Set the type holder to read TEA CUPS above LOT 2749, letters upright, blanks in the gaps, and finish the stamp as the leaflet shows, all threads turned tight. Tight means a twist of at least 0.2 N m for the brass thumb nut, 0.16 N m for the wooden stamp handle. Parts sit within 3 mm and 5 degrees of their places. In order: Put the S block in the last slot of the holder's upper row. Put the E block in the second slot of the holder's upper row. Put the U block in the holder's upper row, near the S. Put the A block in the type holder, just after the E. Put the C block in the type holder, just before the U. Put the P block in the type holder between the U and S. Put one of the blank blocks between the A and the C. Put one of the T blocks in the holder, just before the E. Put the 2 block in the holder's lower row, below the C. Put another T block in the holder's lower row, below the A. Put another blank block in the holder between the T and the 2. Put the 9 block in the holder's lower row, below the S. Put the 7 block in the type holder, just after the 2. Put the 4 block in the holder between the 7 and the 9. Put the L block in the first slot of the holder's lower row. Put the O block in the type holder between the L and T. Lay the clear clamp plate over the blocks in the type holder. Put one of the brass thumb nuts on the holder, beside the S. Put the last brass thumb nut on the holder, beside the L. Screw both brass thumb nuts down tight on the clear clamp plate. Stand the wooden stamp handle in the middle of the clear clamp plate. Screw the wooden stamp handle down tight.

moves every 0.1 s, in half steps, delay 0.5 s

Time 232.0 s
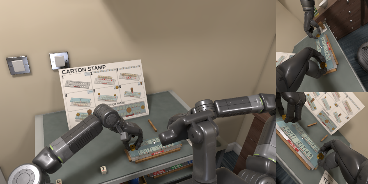C532 R546669429499600500454499589016t514532624i525564625m505561624r490542556l478542551e634611416 L498668411501600501406501465016t515470624i525440626m507438625r490458556l478458551e424646353

R500498500501604498500t506523492i497488496m501492497r499501500 L503498499499604502500e566468561
R500496500501594498500 L505496498499594502500e557414530
R500496500499584497500 L505498498499586502500e557374506
R503496499501558498500 L504496497499558502500e546396496
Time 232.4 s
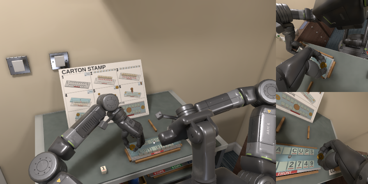C532 R545669429499600501531499595016t514532624i525563625m505561624r490542556l478542551e611600415 L498668411501600501410501543016t515470624i525440626m507438625r490458556l478458551e435648370

R503498499501526498500 L504496497499524502500
hold
R500498500 Li497511496r500499500
L501496498500500500500t501480494i497509497m499510496
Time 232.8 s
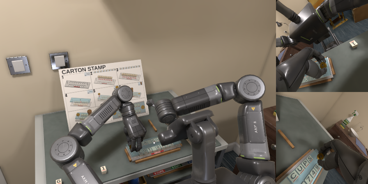C532 R545669429501600501586499551016t514532624i524563625m506562625r490543556l478542551e596598413 L498668411501600499461501592016t515470624i525441625m507438625r490458556l478458551e447633377

Li497509496
Rt504515495i499492497m499495498 Lt501487496i499506497m500507497
R500498500500496500500t501504499i500498499m500499499 L503498499500496500500t500497499i500502499m500502499
R500498500500480500500t500499500i500501500m500501500 L502496501500480500500t500501500i501500500m500499500e494496495
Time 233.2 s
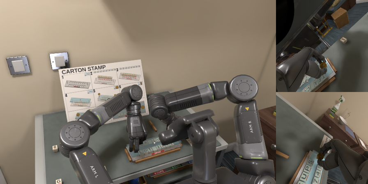C532 R545669429502600500594498534016t514532624i524564625m507561625r490543556l478542551e594598413 L498668411501600499478501598016t515470624i525441625m507438625r490458556l478458551e450627377

R502498501500442500500t500498500i500501500m501501500 L500496500500442500500t500501500i500499501m500499500e474492472
R502498501500408500500t500498500i500501500m500502500 L501498498500408500500t500502500i500498500m500499500
R501498498500390500500t500498500i500502500m500502500 L501498498500390500500t501502500i500498500m500498500
R499498497500390500500t499497500i500504500m500504500e592538527 L501498498500390500500t501505500i500492500m500496500r500501502l500501501e430522433
R501498498499388502500t499497500i500502500 L501498498500388500500t501503500i499492500r500502506l501502505
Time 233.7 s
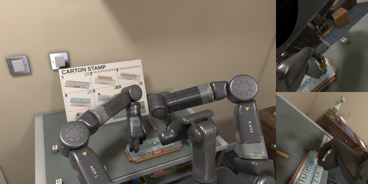C532 R545669430502600500592498540018t515531624i524565625m506563625r490543556l478542551e595598413 L498668411501600499472502596019t515472624i524439625m506437625r490457556l478458551e450627376

R501498498499392502500e609580542 L501498498501390498500t500501500i499495500r500501504l500501503
R504498497502390501500 L501494498501388498500t500499500r500503504l501502506
R505500498502392501500r500498503l500499503 L502496496501390498500t500498500i500501500r500502504
R504498497500394500500r500499503 L502498496501394498500e487462418
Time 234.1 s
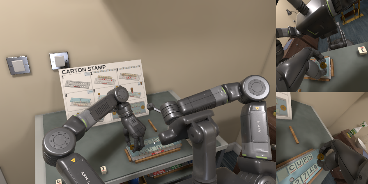C532 R545669430501600501550499587023t515528624i524567625m506565625r490543556l478542551e605599414 L498668411501600499421501561023t515474624i525437626m506435626r490457556l478458551e441626368

R503498499499400502500r501497504 L501496498503400499500l500500502
R502498501499404502500r501498503l501498503 L501496498502404501500r500499502e523430438
R502498501499408502500m500501500r500498504l501498503 L501498498500408500500
R500498500499414502500r500500502l501499502 L502498496500414500500
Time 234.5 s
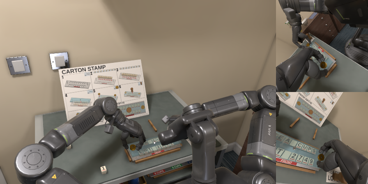C532 R545669430500600501463499593027t515526624i524568625m507568625r490543556l478542551e633618422 L498668411501600500403501475029t515476624i524431626m506432626r490461562l479461557e428625346

R498498499499420502500t501500500r500500502l500500502e498558521 L502498496500420500500e549436486
R501498498500422500500r500500502 L501498498502422501500e538460509
R501500498498418499500l501499502 L500500500500418500500e537470529
R498498499500408500500r500500502l500500502 L498498499500408500500e543474550
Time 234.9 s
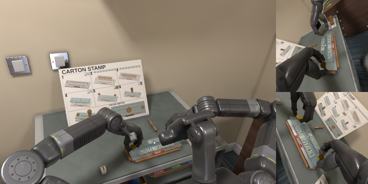C532 R545668430499600501411499546028t514525624i524568625m507568625r490540561l478539555e646633422 L498668411501600501443501418028t515475624i524431626m506432626r490460565l478461559e432612332

R498498499500400500500e438532541 L501498498500400500500e546484576
R501500498500394500500r500501502l500500501 L501498498500394500500e547498596
R499500497500390500500 L500498500500388500500e550514611
R498498499500390500500l501500501e404500533 L501498498499388502500e563508599
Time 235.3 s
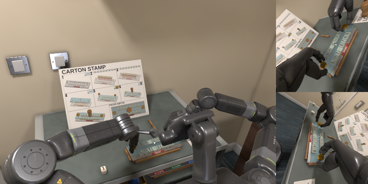C532 R546668430499600500401499488028t515525624i524568625m507569625r490540564l478539557e643642426 L498668411500600501499501400028t515475624i524431626m506432626r490460566l478461559e441601333

R499498497501390498500 L502500496497390501500
R500498496501388498500e399494520 L503498495498388499500
R497498496501394498500e412462506 L502498496498394499500
R496498498503406499500t499500500e434404486 L501498498498408499500
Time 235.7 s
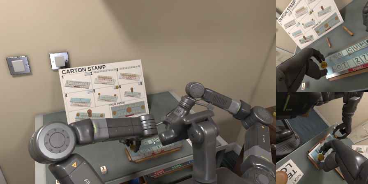C532 R546669430499600499436498423028t515525624i524568625m507569625r490540566l478539559e629647435 L498668411500600502568502427028t515475624i524431626m506432626r490460566l478461559e450600350

R499498497503418499500e451370463 L499498497498418499500e548496525
R501498498503442499500e462394464 L500498496500442500500
R501498498501472498500 L501498498500474500500
L501500498
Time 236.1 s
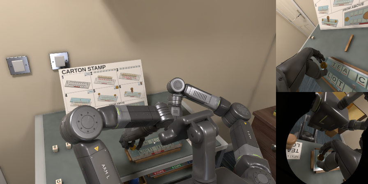C532 R545669430499600497511498401028t516526624i524568625m507569625r490541566l479539560e609644439 L498668411499600501600501498028t515475624i524431626m506432626r490460566l478461559e465599363

hold
L499498497500500500500i500502500m500501500
R501498498502502501500t500503500i500495500m500495500 L499496497t500495500i500506500m500506500
R501498498502504501500 L501498498500504500500i500506500
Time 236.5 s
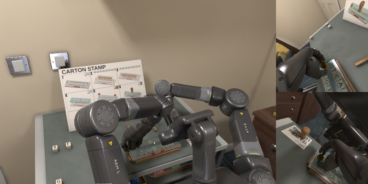C532 R545668430501600498551498414028t515526624i524568625m507569625r490541566l479539560e602624433 L498668411499600500592501539028t515475624i524431626m506432626r490460566l478461559e472598366

R501498498500510500500t500504500i500495500 L501498498500510500500t500495500i500506500m500506500
R502498496500516500500t500501500i500495500m500495500 L501498498500516500500t500501500i500507500m500501500
R502498496500542500500t501499500i500499500m500495500e529496496 L501498498500542500500t500494498i499504498m500504498
R501498498500578500500m500495500 L501498498502578501500t501484495i498507497m499508496r500499498l501500498e467496473
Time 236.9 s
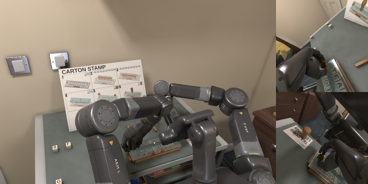C532 R545669430501600499551498414026t515527624i524567625m507568625r490541566l479539560e602624433 L498668411499600499592501540026t515474624i524433626m506433626r490460566l478461559e472598367

R501498498500602500500t502507499i499497499m500499499r500500499l500500499 L502498496502602501500t501475492i498510496m499511495r500500497
R503498499500610500500t503518496i498492498m499495497r500500497l500500498e591516491 L502498496500610500500t501476491i498511496m499511495l501499497
R500500500500612500500t502525492i498488496m499489494l500500497e598532490 L500498496500610500500t500477492i498512496r500500497e403538466
R498498499499610502500t503523492m499487494r500500497 L499498497500608500500m500512495r500500497l501500498e388566474
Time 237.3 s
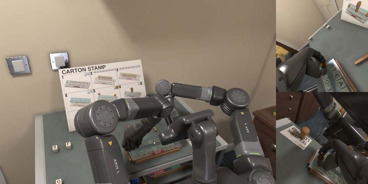C532 R545669430501600499536499407020t514527624i524562626m507562626r490541566l479539560e605624432 L498668411499600499597501524019t516472625i524439626m506437626r490460566l478461559e470598365

R499498497501610503500t503523492i498488496m499486494r500500497l501501497 L499496497501608498500l500500498e384582468
R501498498502608501500r500500497e588498456 L497496496501608498500r500500497l500500498
R501498498502608501500t502519494i498490497m499488495r500500497l501501498 L497498496502608501500t500481494i499510497m500510496l500500498
R500498500499606502500t501516495i499491497m500489496r500500497l500500498 L498498499502606501500t500479492i498511496m500511495r500499497l500499498
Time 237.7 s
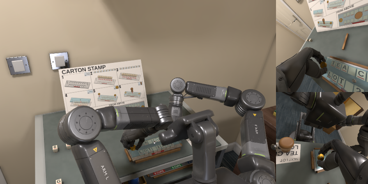C532 R546669430500600499462499408017t514530624i523561625m506563625r490541564l479539558e623626430 L498668411499600500587501450016t517469624i524438625m505437625r490460563l479460556e456601358

R500498500501600503500t502520493i499489496m500488495l500500498 L498496499500600500500t500478492i498512496m500512495l500499498e440572455
R501498498502588501500t502522492i498488495m500486494r500501497l500500498 L498496499501588498500r500499498l500499498
R501498498500582500500t502521493i498489496m499487495l500501498e504454464 L498498499501582498500t499478492r500499498
R501498498500582500500e492466480 L498498499501580498500e478564505
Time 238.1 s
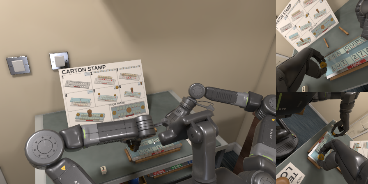C532 R546669430500600500407499463017t515530624i523561625m506563625r490540561l479540555e641626421 L498668411499600501525501403016t516469624i524438625m506437625r490460559l479460554e434617349

R503498499500582500500r499501498e481478498 L500496500498580499500e487576527
R503498499501582498500l500501499e466484515 L500498500498582499500r499498499l500499500
R501498498501592498500t502522492i497488496m499486494r499501499e444484528 L501498498498590499500
R501498498500600500500r500501499e423486540 L501496498498600499500
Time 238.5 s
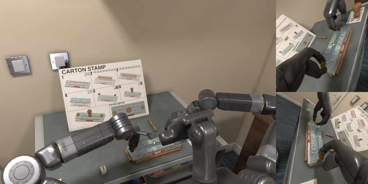C532 R545669430499600500404499529017t514530624i524560625m507563626r491541558l479540552e647617412 L498668411500600502458502409016t516469624i524438625m507437625r490459557l478459552e424631342

R501498498500606500500e402492550 L501498498497606501500
R503498499500610500500e387492545 L502498496497610501500
R503498499500608500500 L502498496498608499500
R501498498501610498500t501520493i499490496m500489495e390454493 L502498496498610499500e561504585
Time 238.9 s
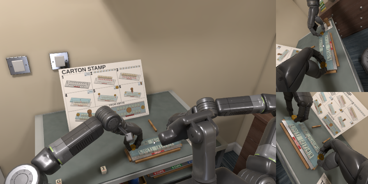C532 R545669430500600501439499580017t515530624i524561625m506563626r490542556l478542551e640613414 L498668411501600502413502450016t516469624i524438625m507437626r490457556l478458551e423643349

R502498496501610498500t502522493i499489496m500488495 L504496497499610502500t501480493i499510496m499512495
R504498497500606500500t501516495i499492497m500491496e413474487 L504496497499608502500t501478492i498511496m499513494e569482569
R503498499500598500500t502519494i498492497m499489495e428474478 L505498498499600502500t501480493i498510497m499512495e561438543
R501498498501586498500t503521493i498491497m498488495e441474476 L505498498501588503500t501477492i498510497m499513495e556384512
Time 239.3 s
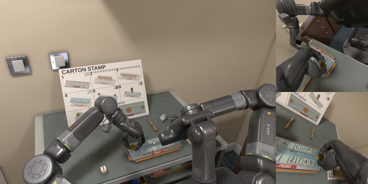C532 R545669430499600501513499599017t515530624i523560625m506562626r490543556l478542551e619610422 L498668411502600500403501525016t515469624i524439625m507437626r490457556l478458551e431648364

R502498496501568498500t504522493 L504496497502568501500t501477492m499512495e552382499
R502498496500538500500t504517495i498492497m499489495 L503496499500536500500e534432499
R501498498 Lt500479493
Rt504518495i497491497 Lt500483495i498508497m500509496
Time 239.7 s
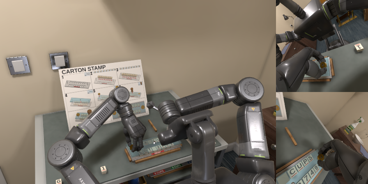C532 R545669430501600501579499562017t513530624i524560625m507563626r490543556l478542551e600602418 L498668411501600499449502586016t515470624i524439625m507437625r490457556l478458551e444643378

Rm500490496 Lt500484495
Rt504517495 Li499507497
Rt504519494i498489496m500489495
Rt504521493i498487496m500487495
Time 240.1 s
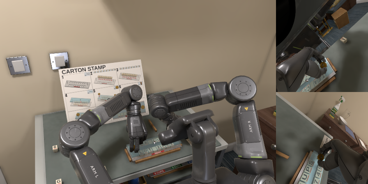C532 R545669430502600500594498534016t513530624i524560625m505562625r490543556l478542551e595600416 L498668411501600498478502598016t515469624i524439625m506437625r490457556l478458551e450627377

Rt504522492i498487495m500487494
Rt503515495i498491497m500491496 Lt500487496i499506498m499507497
R501498498500498500500t501506499i499497499m500497499 L501496498500498500500t500495499i499502500m500503499
R501498498500490500500t500499500i499501500m500501500 L501496498500490500500t500501500i500499500m500499500
